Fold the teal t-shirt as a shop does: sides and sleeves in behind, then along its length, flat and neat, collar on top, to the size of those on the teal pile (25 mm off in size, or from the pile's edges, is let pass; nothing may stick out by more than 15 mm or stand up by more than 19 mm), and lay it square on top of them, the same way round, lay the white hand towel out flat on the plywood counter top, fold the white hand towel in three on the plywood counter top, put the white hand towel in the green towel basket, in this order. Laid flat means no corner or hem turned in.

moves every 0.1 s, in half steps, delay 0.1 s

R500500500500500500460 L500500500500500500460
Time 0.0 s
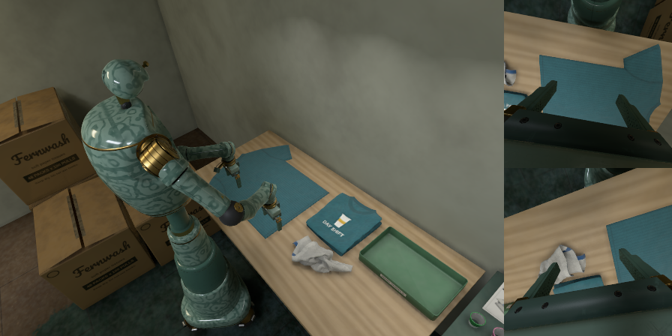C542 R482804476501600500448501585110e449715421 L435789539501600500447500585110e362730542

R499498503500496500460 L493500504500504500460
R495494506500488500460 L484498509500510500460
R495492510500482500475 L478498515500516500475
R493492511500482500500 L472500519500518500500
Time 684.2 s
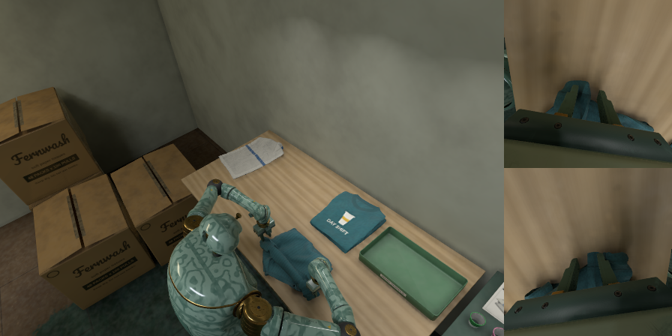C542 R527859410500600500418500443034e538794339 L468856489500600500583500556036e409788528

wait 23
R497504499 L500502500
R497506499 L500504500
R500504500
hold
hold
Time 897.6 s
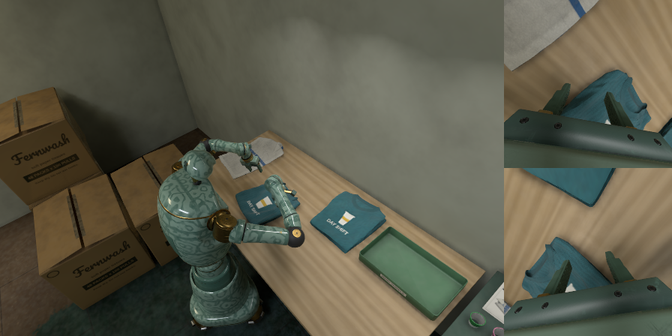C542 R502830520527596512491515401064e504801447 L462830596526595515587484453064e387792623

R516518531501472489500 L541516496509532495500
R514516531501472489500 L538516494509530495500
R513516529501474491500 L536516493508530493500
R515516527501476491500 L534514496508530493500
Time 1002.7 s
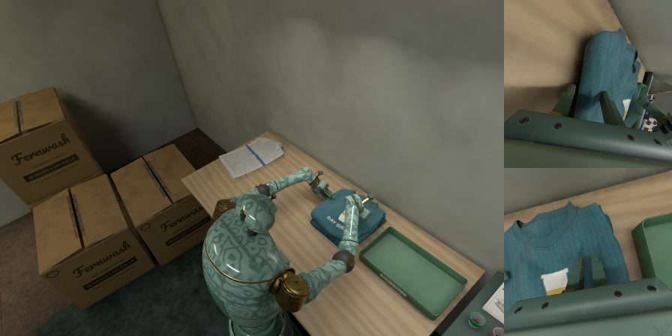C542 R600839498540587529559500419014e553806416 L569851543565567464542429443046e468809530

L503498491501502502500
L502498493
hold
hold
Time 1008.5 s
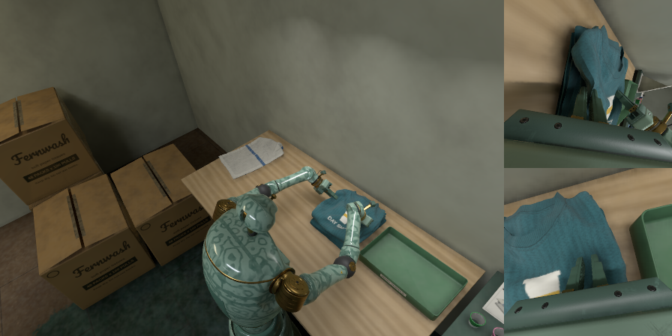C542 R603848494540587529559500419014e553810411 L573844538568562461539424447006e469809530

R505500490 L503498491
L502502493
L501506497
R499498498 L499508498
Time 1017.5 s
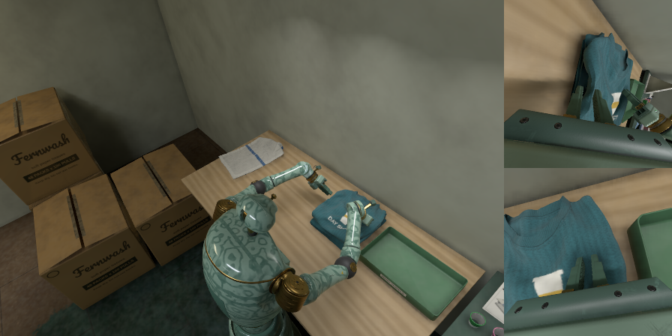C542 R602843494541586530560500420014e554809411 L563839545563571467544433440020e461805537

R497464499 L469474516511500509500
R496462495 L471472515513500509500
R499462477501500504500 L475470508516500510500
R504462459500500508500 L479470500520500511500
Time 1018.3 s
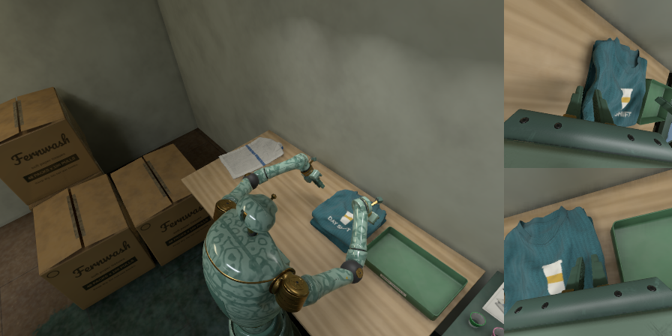C542 R603827482534589531560505420014e559808403 L552827549551585489554458427020e454796543

R505464448501500510500 L479470498520500511500e497468509
R504466453501500510500 L482472497520500511500
R503478470 L487482500
hold
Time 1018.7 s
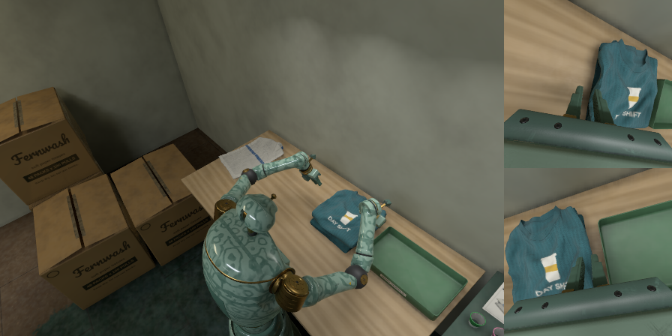C542 R604820472528590533559511420014e562807398 L548821548545589502557473422020e453790545

L498500501500500500500
hold
L499498498
hold
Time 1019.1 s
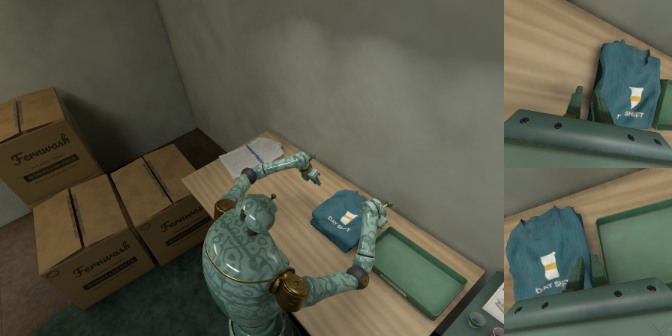C542 R604819472528591532559511420014e562807398 L548821548545589502557474422020e453790545

hold
R503514510502500499526 L525512501503498497520
R508530520506500498500 L551526501506498494500
R514538525506500498500 L559534503508498491500
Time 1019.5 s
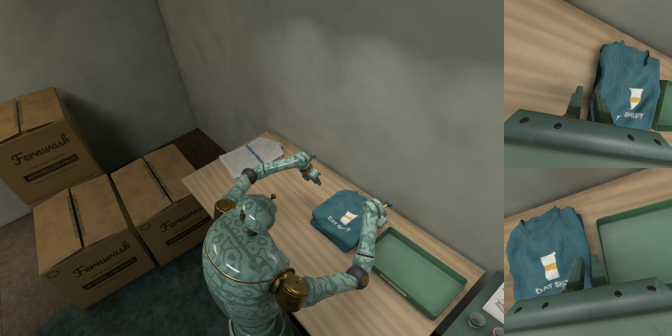C542 R605822473528590533559511420038e561808398 L552823549546589504557474422036e458792543

R513536523506502498500 L560532504509496489500
R510534524508502498500 L558532505509496489500
R510534524508500498500 L557532503510496491500
R512534524505500496500 L559532503510496491500
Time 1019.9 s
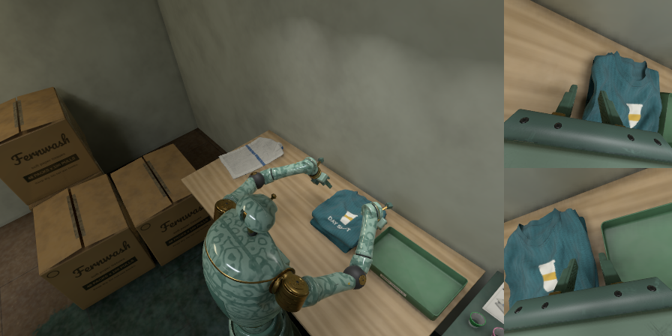C542 R608830479529588537559514420040e559810400 L565830550552585510557474422040e467796537

R512534524505502496500 L558532505509496489500
R510534524508502498500 L558532505511496488500
R509534522 L553530502510498491500
R506532513504500499500 L534530500506498494500
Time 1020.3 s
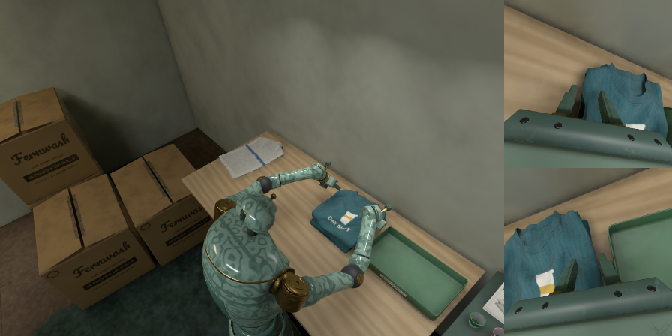C542 R611838484531586541558517421040e558811403 L578837551557580517558476422040e476798530

R499528504 L512530498
R494528502 L501528497
R496528501 L501528497
R498530501 L501530497
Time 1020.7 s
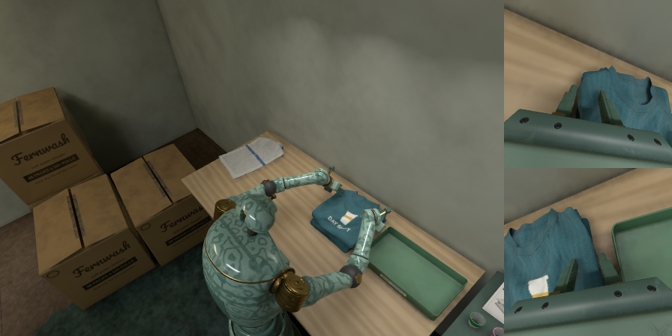C542 R611845486531585542559517421040e556814403 L581844551559579519558476422040e478801527

R499526503 L501528496
R495514506 L502514493
R492504507 L504502492
R492500507 L504498492
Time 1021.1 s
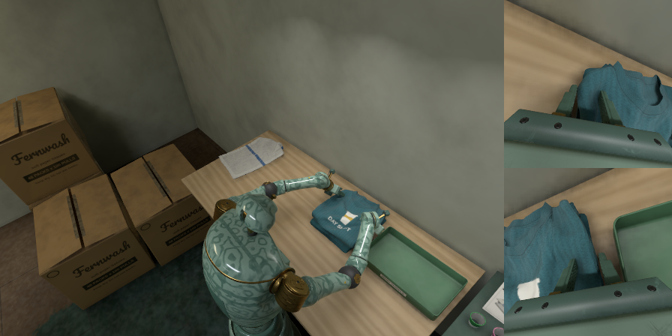C542 R610849487531585542559517421040e555815403 L582849550559579519558476422040e478803526

R492498509 L504498492
R492498509 L504498492
R494498508 L504498492
R494498508 L505498490
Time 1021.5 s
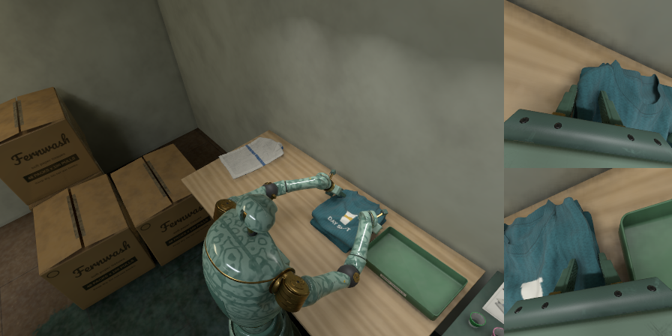C542 R609850489531585542559517421040e555814405 L583849548558579519558476422040e479803525

R494494506 L506496492
R495476504 L501478497
R498458501 L498456501
R501448497 L497446503
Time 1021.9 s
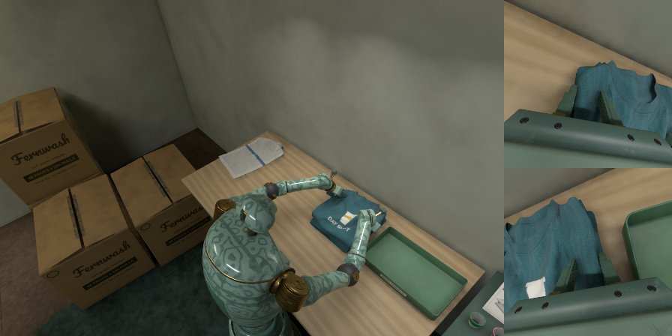C542 R608846490531585542559517421040e555813405 L584846547559579519558476422040e480801526

R500452494 L491452499
R488472483499500503500 L470472484495502506500
R475492472497500505500 L444492469491504511500
R471500467495498506500 L432502462491504511500
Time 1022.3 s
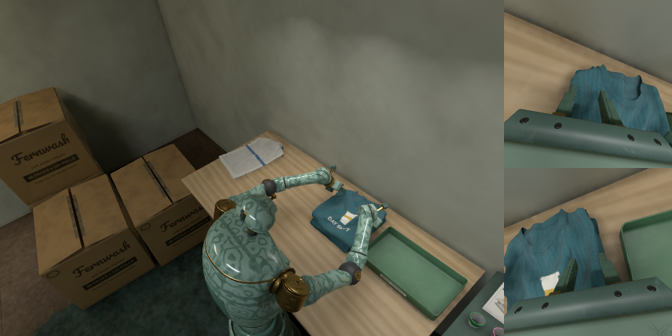C542 R606839487530586541558518421040e557813403 L579838545557581517558476422040e475800530

R471502467495498506500 L429502461491504511500e450504534
R471502467495500506500e494524481 L431504461490504514500
R471502467495498506500 L431502461490504514500
R471502467495498506500 L431504459490504514500
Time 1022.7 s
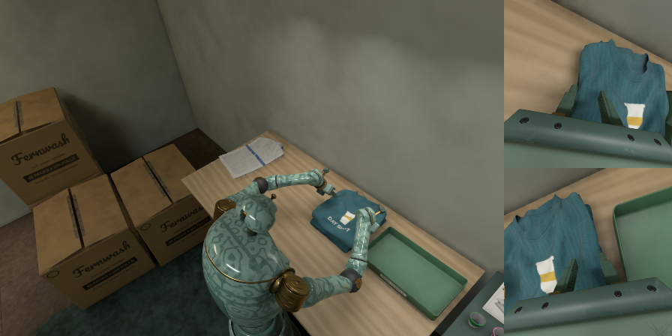C542 R600839480526588539558518421040e556818398 L564838537550586510558476422040e464801537

R473504468495500506500 L436506461490504514500
R481514481 L461516474
R492524496 L486526490497502505500
R499532503 L499530496
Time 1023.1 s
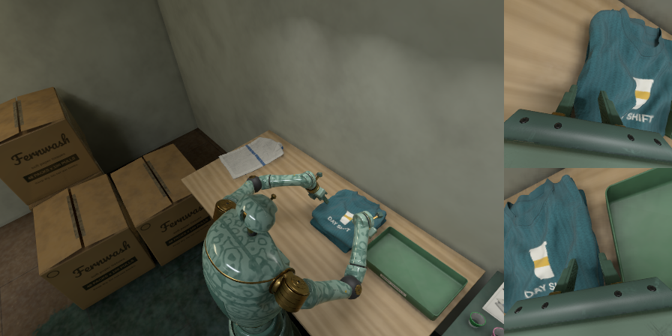C542 R595841475524590537558517421040e555821394 L553840530544590505558476422040e459802539

R499530503 L501530497
R496528501 L501530496
R496526501 L501526496
R497516503 L501516496
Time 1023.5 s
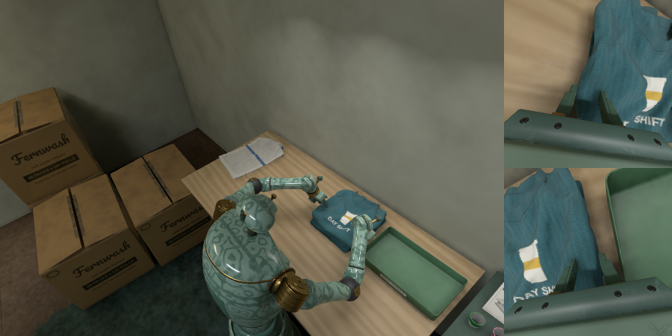C542 R595848476524590537558517421040e553823393 L554847530543590504557476422040e459805538

R495504506 L502506493
R494500506 L504500492
R494498506 L504498492
R494498506 L504498492
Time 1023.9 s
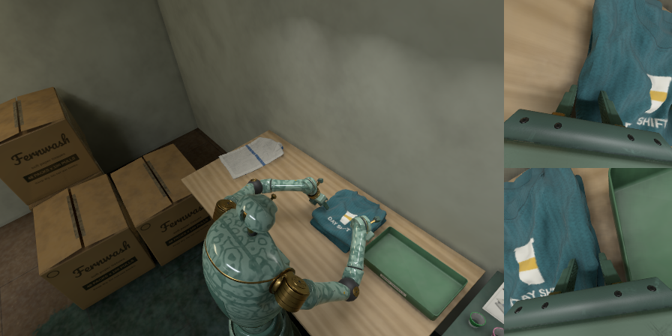C542 R594850477524590537558517421040e553824394 L555849528543590504557476422040e460805537

R494498506 L506498492
R495500506 L506498494
R495496506 L505494494
R497476503 L501478497
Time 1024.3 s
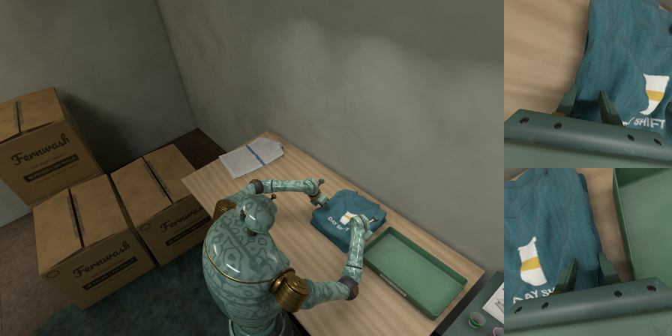C542 R593850478524590537558517420040e553823395 L556849527543590504557476422040e461805537

R499456498 L498458501
R501450496 L496448501
R501452497 L496450501
R501470497 L498470501
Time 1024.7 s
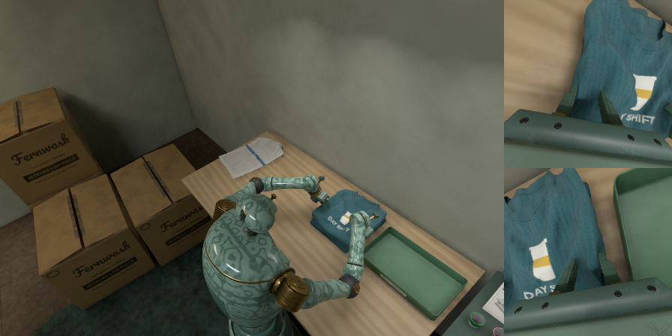C542 R593841478524590537558517421040e555820397 L556840527543590504557476422040e462801538

hold
hold
hold
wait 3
R503484491e501498504 L491484511
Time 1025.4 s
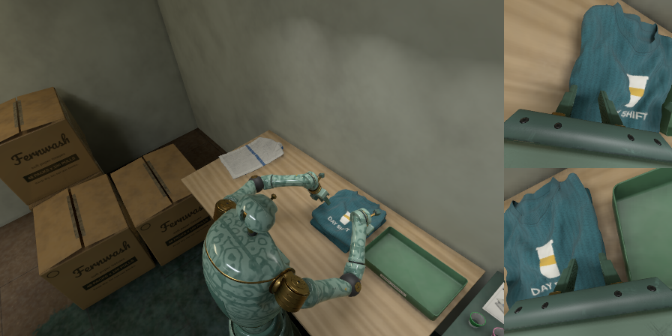C542 R593838478524590537558517421040e555819397 L556838527543590504557476422040e462800539

R507466483497500499500 L480468523
R507454477495498497500 L472456532503500501500
R512446471495500497500 L468448537
R514444471495500497500 L466446540
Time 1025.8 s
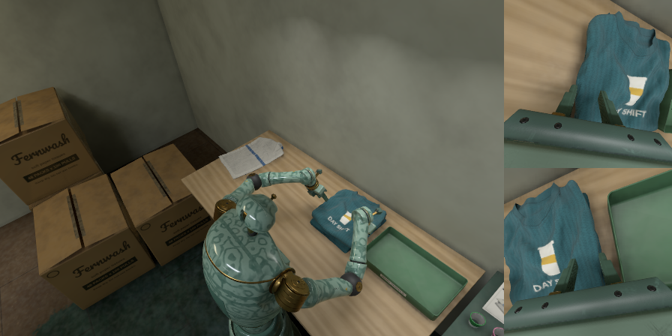C542 R595831474524590535559515421040e558816396 L551830533543590505557477421040e457795542

R514446471495500497500 L466448538503498501500
R511452474497500497500 L471454534
R508462479497500497500 L479464525501500502500
R505480488 L488480514
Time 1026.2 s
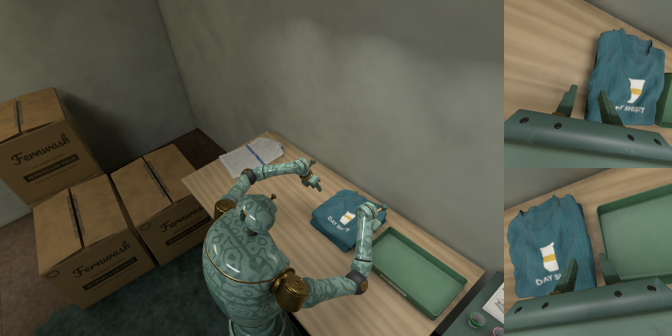C542 R598820468527591532559511420040e562810394 L544820541542590507558479422040e452790546

hold
hold
L499498498
hold
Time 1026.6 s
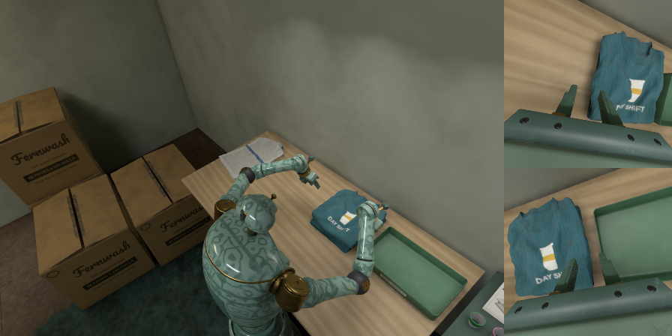C542 R598818467527591532559510420040e562810394 L544818542542591506558479421040e452789546

hold
R499512509501500502503 L510502493503500501460
R500528519502500506500 L523506487
R499538525504498507500 L532510482503500501500
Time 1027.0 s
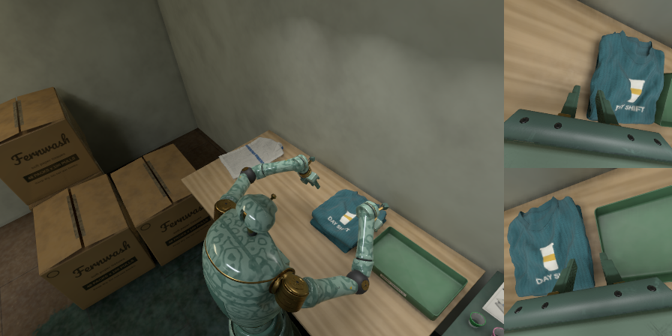C542 R598821469525591532559512420043e561811395 L546819540541591507558480421000e454789545

R500542527504498507500 L537512478504500501500
R500546527504500507500 L538512476505500503500
R498548526504500507500 L538514476505500503500
R498548520505500509500 L540516473505500503500
